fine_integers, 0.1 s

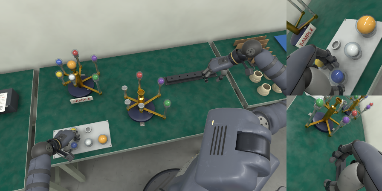R 316 -411 202, -1 0 -100, 71 70 0, 37, tips 15 21 124, 24 73 125, 6 73 125, -10 41 66, -22 39 59. L 564 264 37, 0 0 -100, -49 87 1, 38, tips 15 -20 124, 24 -73 126, 6 -74 125, -10 -41 66, -21 -39 60. Base. Camera 98 242 1008, 39 -36 -85, -67 -74 1
31611,-41100,20244,-12063,-28949,32,3749,1508,2051,12448,2408,7298,12529,638,7301,12510,-983,4061,6551,-2154,3922,5936,56376,26411,3744,8026,-30343,-89,3839,1488,-1972,12445,2402,-7260,12553,647,-7362,12499,-998,-4054,6557,-2106,-3918,5951,0,0,0

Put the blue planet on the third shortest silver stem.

31607,-41121,20277,-12065,-28951,29,3719,1545,2135,12448,2405,7303,12527,635,7306,12507,-984,4059,6559,-2136,3924,5945,56455,26378,3468,8035,-30368,-83,3011,1488,-2372,12445,2402,-6660,12553,648,-6980,12499,-1000,-4052,6567,-2075,-3923,5957,-1,0,-2
